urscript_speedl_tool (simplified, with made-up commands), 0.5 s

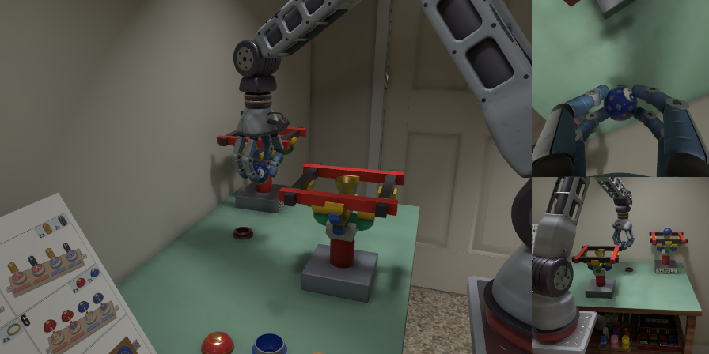R -21 302 937, -1 100 1, -73 0 -69, 31, tips 19 -23 146, 18 24 146, -18 25 146, -18 -24 146. Base. Camera 1263, -1 32 95, 100 2 0

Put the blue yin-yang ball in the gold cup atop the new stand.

speedl(in_tool([0.180, -0.012, -0.151, -0.01, -0.01, 0.72]), a=5)
rq_move(223)
set_thumb([0.000, 0.000, 0.000])
set_index([0.000, 0.000, 0.000])
set_middle([0.000, 0.000, 0.000])
set_ring([0.000, 0.000, 0.000])
set_base([0.000, 0.000, 0.000])
